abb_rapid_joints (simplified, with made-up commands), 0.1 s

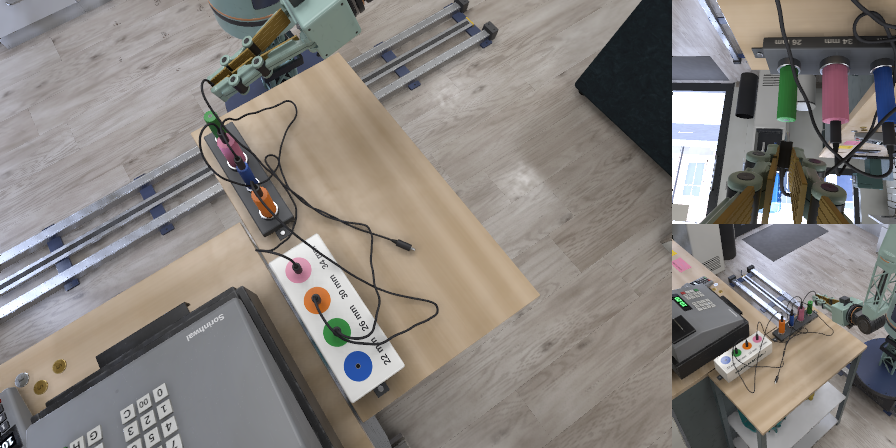R joints -5 44 134 102 -69 2, 536 -269 167, -11 -93 -36, 99 -14 7, 12. Torso joints 154. Camera 1031 -327 705, -30 14 -94, 54 84 -4
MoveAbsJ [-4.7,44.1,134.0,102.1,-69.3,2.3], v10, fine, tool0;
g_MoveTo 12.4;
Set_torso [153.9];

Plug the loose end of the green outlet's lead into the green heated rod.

MoveAbsJ [-3.9,51.1,130.9,103.2,-78.3,2.8], v300, fine, tool0;
g_MoveTo 0.4;
